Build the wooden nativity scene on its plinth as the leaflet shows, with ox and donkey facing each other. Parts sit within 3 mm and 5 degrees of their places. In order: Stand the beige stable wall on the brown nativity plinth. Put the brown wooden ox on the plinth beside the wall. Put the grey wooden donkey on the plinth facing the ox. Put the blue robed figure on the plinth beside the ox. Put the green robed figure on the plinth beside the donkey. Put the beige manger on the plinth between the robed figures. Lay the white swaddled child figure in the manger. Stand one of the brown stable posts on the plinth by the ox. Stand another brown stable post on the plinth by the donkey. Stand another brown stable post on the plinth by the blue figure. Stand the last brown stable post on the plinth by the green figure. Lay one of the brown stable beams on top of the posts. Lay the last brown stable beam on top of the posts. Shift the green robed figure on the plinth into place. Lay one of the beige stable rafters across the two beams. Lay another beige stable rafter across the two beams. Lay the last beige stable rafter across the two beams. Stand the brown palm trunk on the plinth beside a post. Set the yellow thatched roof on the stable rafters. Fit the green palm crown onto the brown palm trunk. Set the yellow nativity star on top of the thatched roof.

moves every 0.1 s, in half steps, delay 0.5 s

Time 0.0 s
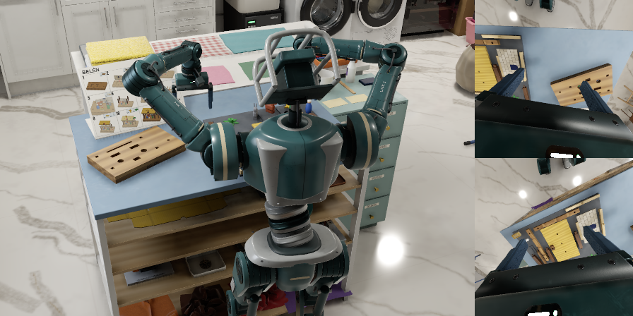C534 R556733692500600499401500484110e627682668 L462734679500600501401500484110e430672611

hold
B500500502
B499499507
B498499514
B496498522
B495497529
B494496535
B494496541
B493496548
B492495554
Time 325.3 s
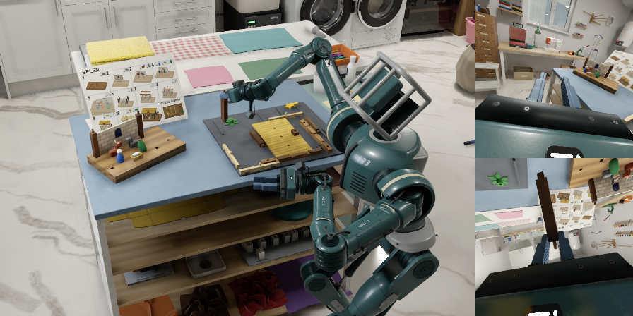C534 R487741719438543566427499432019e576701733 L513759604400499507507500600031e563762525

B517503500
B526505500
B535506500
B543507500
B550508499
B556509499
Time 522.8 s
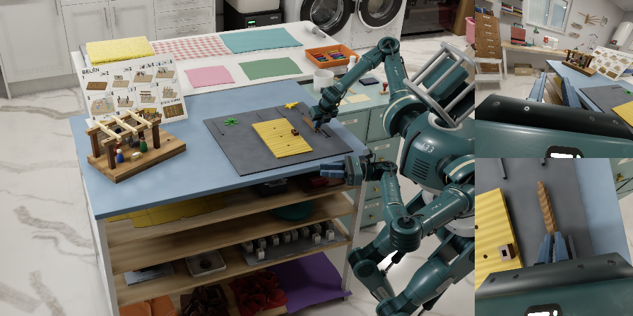C534 R586799759485590541595501532016e653715768 L569760622400499506506500600031e619762544

R500492500
R500482500
R500468500
R500456500
R500452500
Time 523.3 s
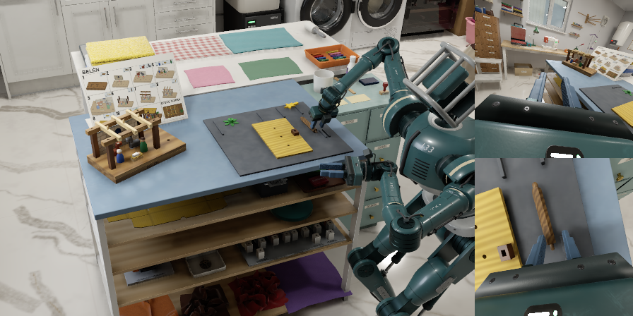C534 R586800759485590541595501532033e653715768 L569760622400499506506500600031e619762544

R500454500
R500466500
R500476500
hold
R500498500
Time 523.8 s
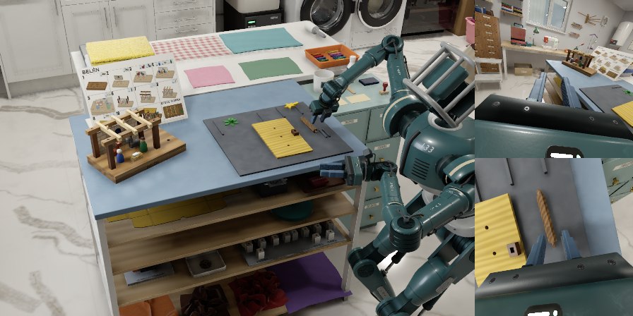C534 R586790759485590541595501532033e657712767 L569760622400499506506500600031e619762544

hold
R500500500
hold
hold
hold
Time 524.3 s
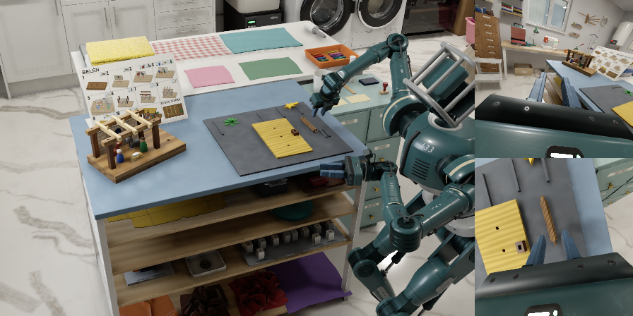C534 R586785759485590541595501532033e659710766 L569760622400499506506500600031e619762544

hold
hold
R498506499500498498503
R495514497500496498500
R491524496498494499500
R489530496498494499500
R491526496500494500500
R495518497500496500500
R498508499
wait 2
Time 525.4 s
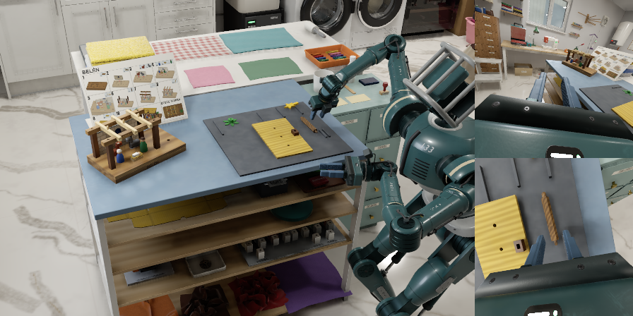C534 R585789758485591540594500535036e657711767 L569760622400499506506500600031e619762544

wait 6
R500508500500498500500
R500516500
R500526500
R500534500
R500534500498500499500
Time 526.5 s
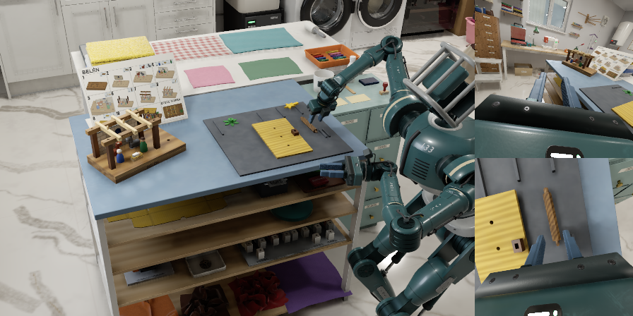C534 R584792758484591539593500537036e654713768 L569760622400499506506500600031e619762544

R500530500
R500524500
R500518500
R500512500
R500512500
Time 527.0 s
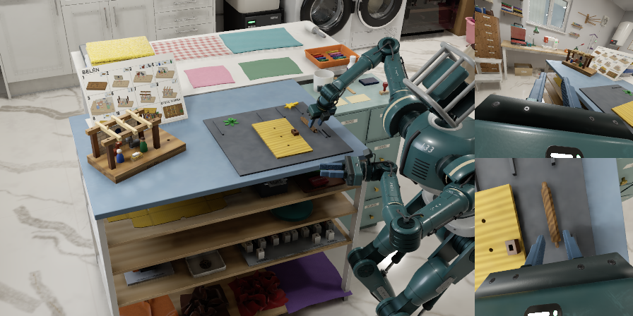C534 R584798758484591539593500538036e652715769 L569760622400499506506500600031e619762544

hold
hold
hold
R500508500
R500506500
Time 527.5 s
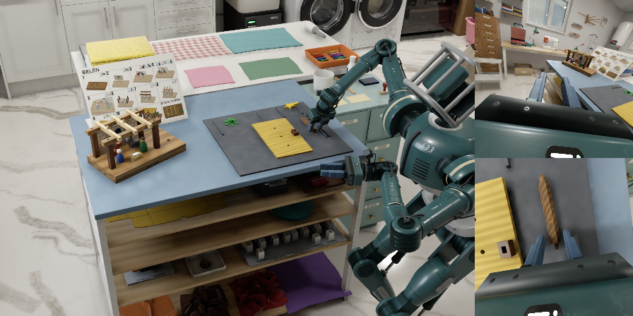C534 R584802758485591539593499538036e650718770 L569760622400499506506500600031e619762544

R500502500498498500500
R500500500
R500498500
hold
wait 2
R500500500500500500464
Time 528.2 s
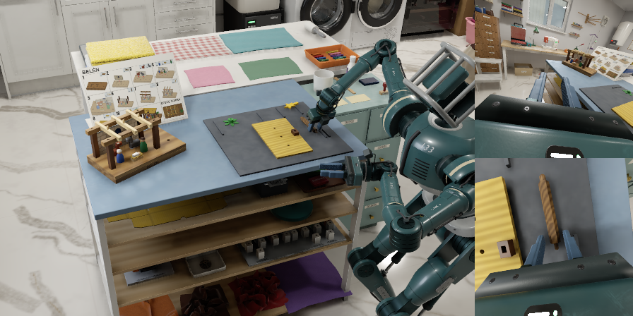C534 R584802758485591538592499539036e650718770 L569760622400499506506500600031e619762544

hold
hold
hold
hold
hold
hold
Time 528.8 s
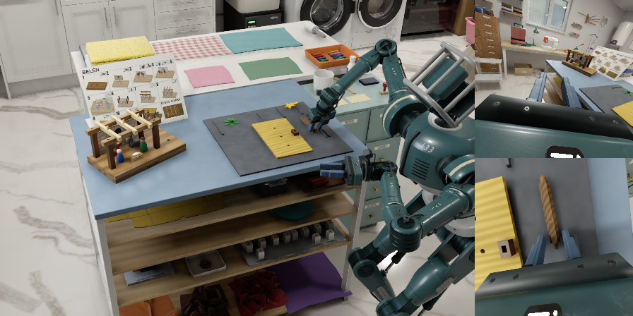C534 R584802758484591538592500539029e651717770 L569760622400499506506500600031e619762544

hold
R500490500
R500478500
R500464500
R500452500
R500442500
R500440500
R500440500
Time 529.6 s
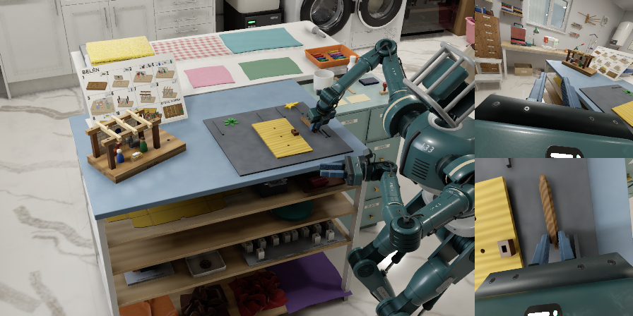C534 R584800758484591538592500539019e652716769 L568760622400499506506500600031e619762544

R500440500
R502440500
R501440498500502500500
R501448496498506499500
R500462490491510498500
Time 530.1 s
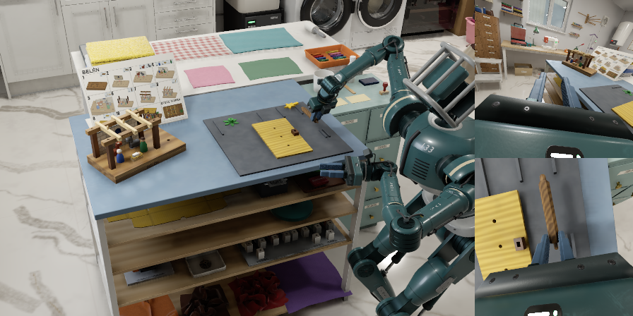C534 R584788758484591538592500539019e656713767 L569760622400499506506500600031e619762544

R497482480479522497500
R495500468468534493500
R489512460461542493500
R479516454458546495500
R464510449455546500500
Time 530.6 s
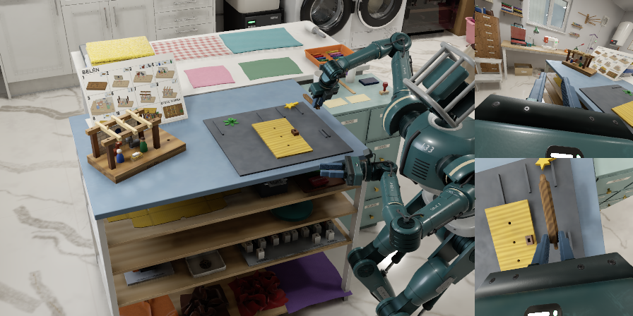C534 R584771757486592537593500536019e660708764 L569760622400499506506500600031e619762544

R449504448456546504500
R433496450457548508500
R422490455456548512500
R411482463459546518500
R401476472462544521500
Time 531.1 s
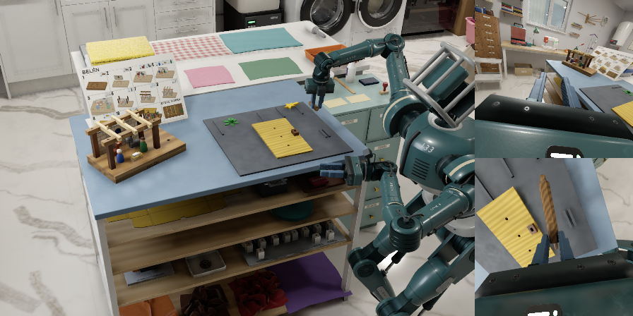C534 R580771747499600507600501500019e651712766 L569760622400499506506500600031e619762544

R399472482466542522500
R437482494481526515500
hold
R500498500499500502500
hold
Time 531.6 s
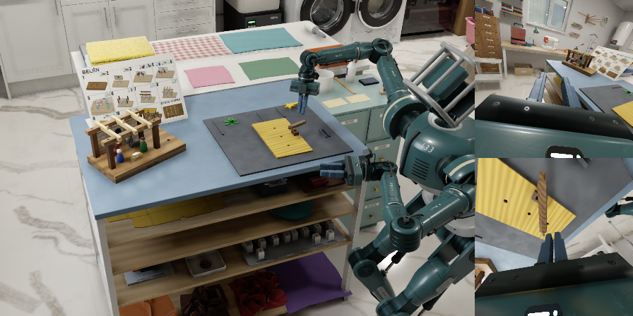C534 R560769735483594470590502456000e641717768 L569760622400499506506500600031e619762544

hold
R500500500500500500500
hold
hold
hold
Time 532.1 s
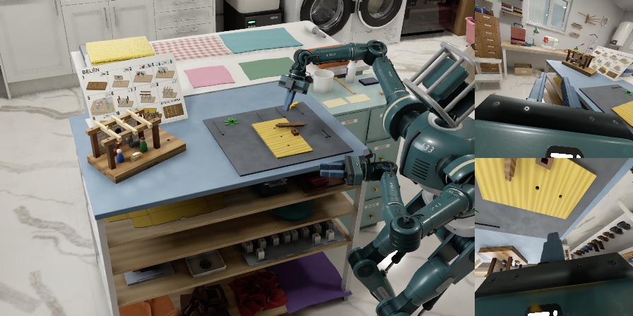C534 R549765733471588462582502442000e639718768 L569760622400499506506500600031e619762544

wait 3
R500500500500500500540
R500500500500500500540
R500500500500500500540
R500500500500500500540
R500500500500500500539
hold
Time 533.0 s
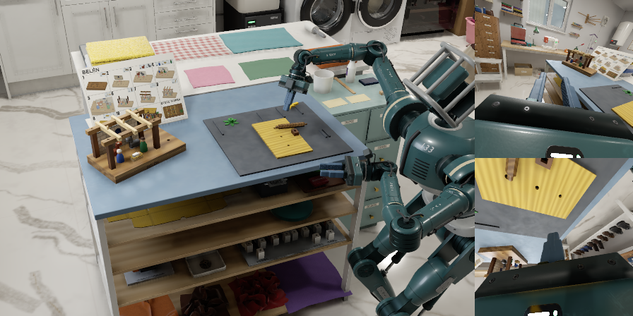C534 R549766733471588462582502442000e639718768 L569760622400499506506500600031e619762544

hold
hold
hold
hold
hold
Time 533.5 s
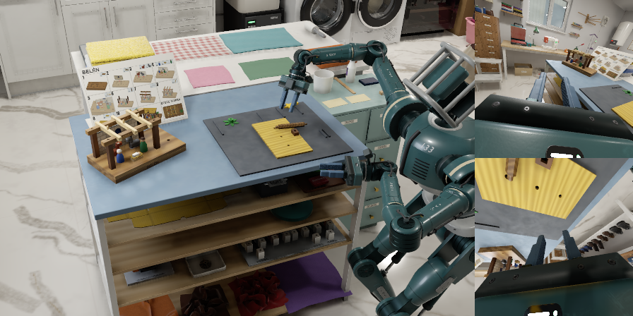C534 R549766733471588462582502442039e639718768 L569760622400499506506500600031e619762544

hold
R515506505503492497500
R534514513509480496475
R555524524517466492500
R574534534522454491500
R580536545526446490500
R578536554529442491500
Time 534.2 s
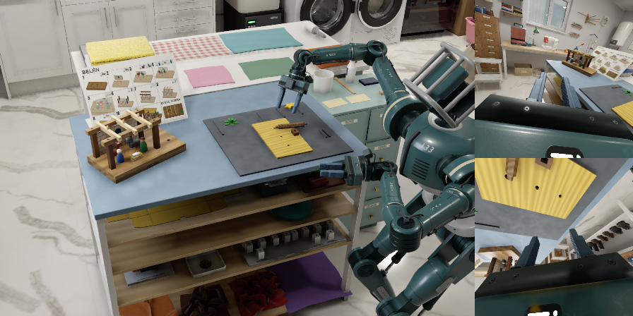C534 R549766733471588462582502443060e639718768 L569760622400499506506500600031e619762544

R569534560531440493500
R560532564532440497500
R546526567531440501500
R536524568532442505500
R523520564530442507500
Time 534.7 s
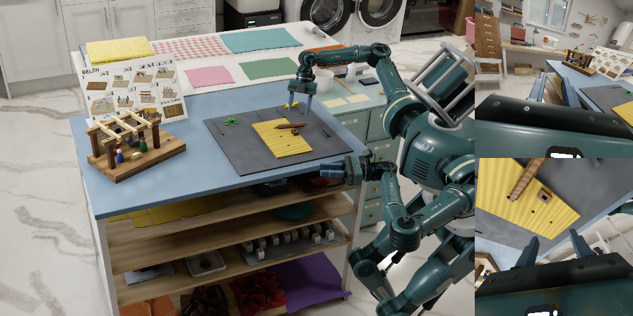C534 R564772741488595470596504474057e645722771 L569760622400499506506500600031e619762544

R512516561529442510500
R500514553526442515500
R492512545525442519500
R483506535523442521500
R479504523520440522500
